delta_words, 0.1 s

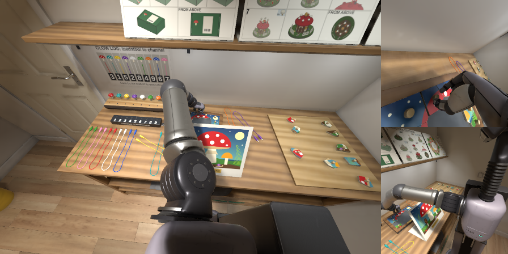R 57 639 619, 1 100 0, 97 -1 26, 8, tips 12 24 104, 13 53 105, 5 37 54, -8 36 48. Base. Head -85 52. Camera 683, 0 79 61, 100 0 0

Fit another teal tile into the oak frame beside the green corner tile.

R right 20 up 25 near 13 ccw 1 close 1t501501501i500502500m500498503r500499504 B500500500
